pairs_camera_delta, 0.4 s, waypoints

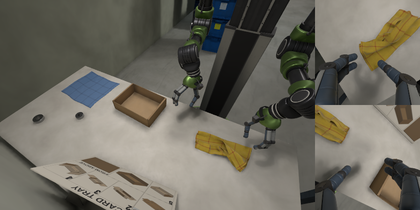R 133 -9 724, -28 89 36, -90 -12 -41, 77, tips 0 -47 146, 12 47 147, -12 47 146. L 403 149 612, -21 85 47, -25 -52 82, 47, tips 0 32 146, 12 -31 147, -12 -32 146. Base. Camera 693, -2 -66 -76

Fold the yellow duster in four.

R: position x=+37 y=+30 z=-1 rotation rx=+5.7 ry=-12.1 rz=-7.5 grip=-16 thumb thumb_x=+0 thumb_y=+8 thumb_z=+0 index index_x=+0 index_y=-8 index_z=+0 middle middle_x=+0 middle_y=-8 middle_z=+0 | L: position x=+7 y=+7 z=+13 rotation rx=-2.1 ry=+9.9 rz=+5.5 grip=-2 thumb thumb_x=+0 thumb_y=-1 thumb_z=+0 index index_x=+0 index_y=+1 index_z=+0 middle middle_x=+0 middle_y=+1 middle_z=+0 | base forward=+0 left=+0 turn_left=+0.0
